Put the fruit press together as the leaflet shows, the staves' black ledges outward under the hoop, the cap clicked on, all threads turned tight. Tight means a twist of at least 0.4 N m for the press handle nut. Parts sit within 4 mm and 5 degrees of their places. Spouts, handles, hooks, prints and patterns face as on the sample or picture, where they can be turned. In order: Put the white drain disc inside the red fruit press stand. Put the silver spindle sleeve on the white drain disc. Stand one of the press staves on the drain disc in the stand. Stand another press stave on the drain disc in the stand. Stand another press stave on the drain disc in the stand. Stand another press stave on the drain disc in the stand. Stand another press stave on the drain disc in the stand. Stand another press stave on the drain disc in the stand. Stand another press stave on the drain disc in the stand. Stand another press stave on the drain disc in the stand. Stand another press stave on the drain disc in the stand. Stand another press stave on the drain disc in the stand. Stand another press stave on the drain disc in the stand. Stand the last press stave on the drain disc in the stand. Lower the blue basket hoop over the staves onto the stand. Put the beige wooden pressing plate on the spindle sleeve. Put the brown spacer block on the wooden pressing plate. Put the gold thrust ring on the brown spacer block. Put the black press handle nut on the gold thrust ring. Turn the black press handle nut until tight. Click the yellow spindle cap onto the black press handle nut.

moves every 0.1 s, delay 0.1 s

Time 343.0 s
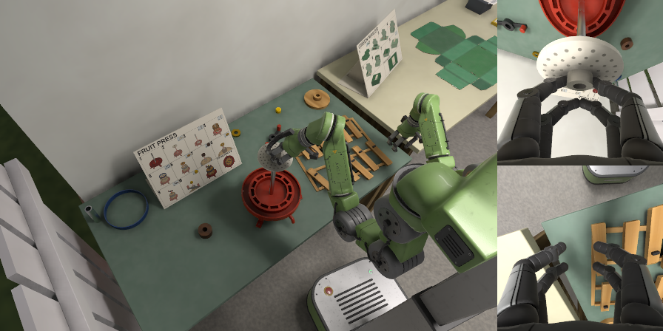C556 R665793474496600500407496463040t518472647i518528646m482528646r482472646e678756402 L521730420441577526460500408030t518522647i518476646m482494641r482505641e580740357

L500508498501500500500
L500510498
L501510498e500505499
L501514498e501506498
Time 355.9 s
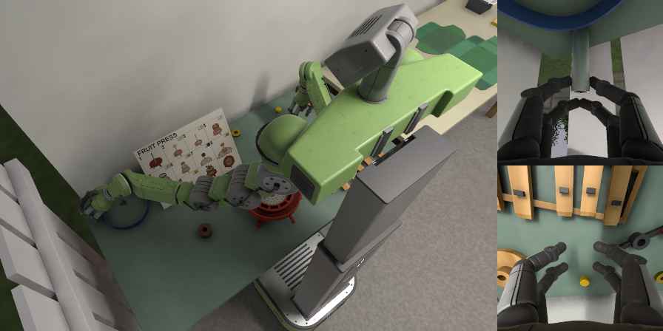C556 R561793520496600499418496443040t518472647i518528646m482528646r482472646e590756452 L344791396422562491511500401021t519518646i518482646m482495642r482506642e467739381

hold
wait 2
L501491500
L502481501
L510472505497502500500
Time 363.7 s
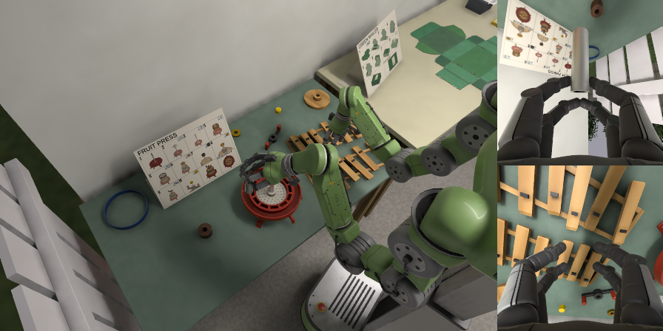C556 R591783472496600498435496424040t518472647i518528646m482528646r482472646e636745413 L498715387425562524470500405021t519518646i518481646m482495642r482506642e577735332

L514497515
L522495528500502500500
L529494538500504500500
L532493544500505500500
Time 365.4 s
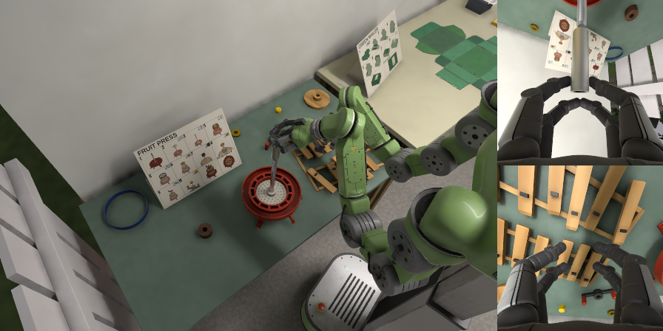C556 R591783472496600498435496424040t518472647i518528646m482528646r482472646e636745413 L521712419428561532460500409021t519518646i518481646m482495642r482506642e581729347

L499510498
L500511498
L501515499
L501520499i501524490
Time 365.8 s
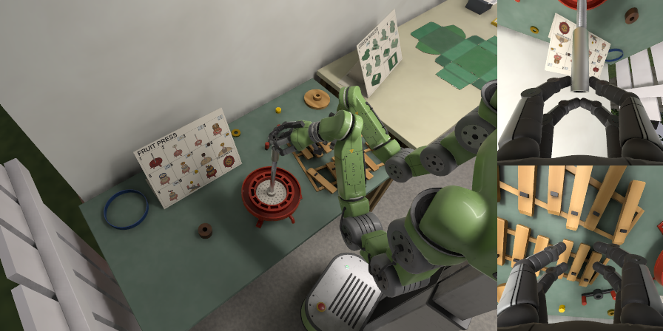C556 R591783472496600498435496424040t518472647i518528646m482528646r482472646e636745413 L521716419428562532460500408021t519518646i518481646m482495642r482506642e582731344

L500527498
L500532498
L501535498
L501536499500500500500
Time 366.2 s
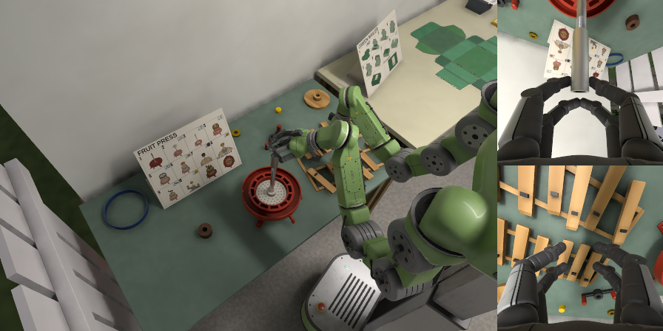C556 R591783472496600498435496424040t518472647i518528646m482528646r482472646e636745413 L521730419428562531460500408021t519518646i518481646m482495642r482506642e584736338

L501537499
L501537499
L501537498
L500537499
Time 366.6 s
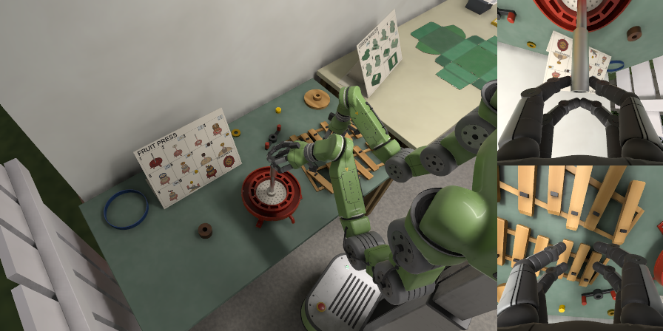C556 R591783472496600498435496424040t518472647i518528646m482528646r482472646e636745413 L521746419428562531460500408021t519518646i518481646m482495642r482506642e586740332

L500537499
L501536498500500500500
L501534498
L501530499
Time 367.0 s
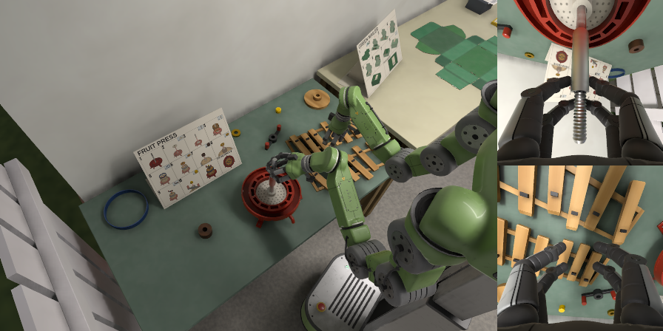C556 R591783472496600498435496424040t518472647i518528646m482528646r482472646e636745413 L521760419428562531460499408021t519518646i518481646m482495642r482506642e587743328

L501523499
L501516499
L500509499
hold
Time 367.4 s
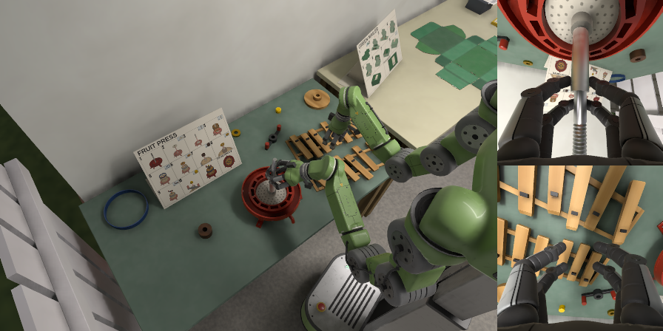C556 R591783472496600498435496424040t518472647i518528646m482528646r482472646e636745413 L521769419428562531460499408021t519518646i518481646m482495642r482506642e587744326

hold
hold
hold
R500502497t500502500i500498501m500498501r500502501 L501501499t500487495i501519493m500508496r500492496
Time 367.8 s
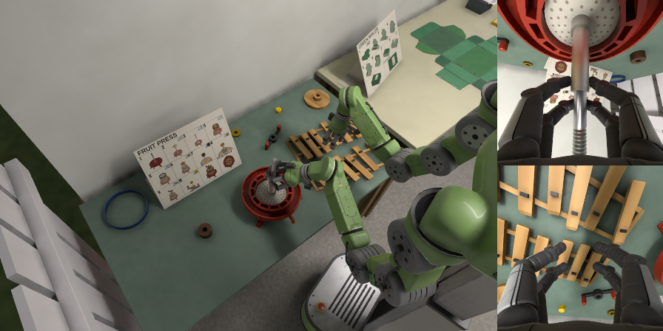C556 R591783472496600498435496424040t518472647i518528646m482528646r482472646e636745413 L521769419428562531460499408021t519518646i518481646m482495642r482506642e587744326

R499503495t500505499i500495499m500495499r500505499 Lt500495499i500507499m500503499r500497499
R499504492500501500500t500501500i500498500m500498500r500501500 Lt500501500i500499500m500499500r500501500
R499505489r500501500 L500501499t500501500i500499500m500499500r500501500
R498506486501502499500r500499501 Lt500501500i500499500m500498500r500502500
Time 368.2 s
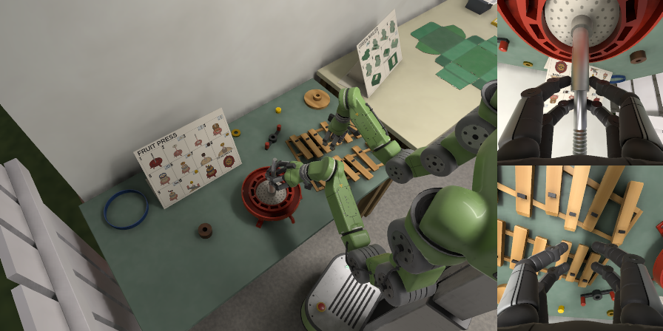C556 R590784469496600498435496424035t518475646i518525646m482525646r482475646e637746411 L521769419428562531460499408024t519520647i518479647m482493643r482507643e587744326

R496507483501502499500 Lt500502500i500498500m500498500r500502500
R496508480500502500500 Lt500506500i500495500m500492501r500508501
R496510478500502500500 L500500499t500509500i500492500m500484503r500515503
R495510476500503499500 L500492499t500505500i500494500m500484503r500515503
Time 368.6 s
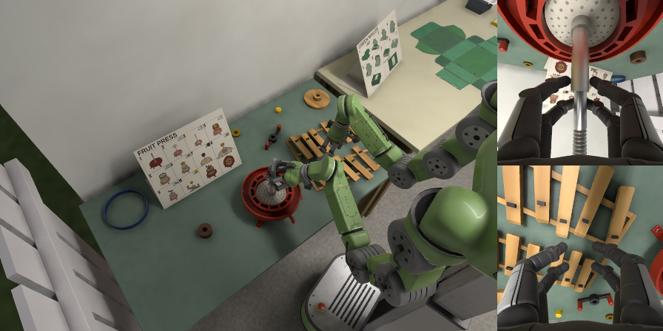C556 R589786462497600499432497426036t518474647i518526646m482526646r482474647e639748406 L521769419428562531460499408032t519524647i518476647m482488643r482512643e587744326

R495511474500503499500 L502483498i500498500m500488502r500511502
R495510475501503500500 L508478495m500493501r500507501
R496510475501503500500 L516476492
R496510475500502499500 L525478486499501501500e505500491
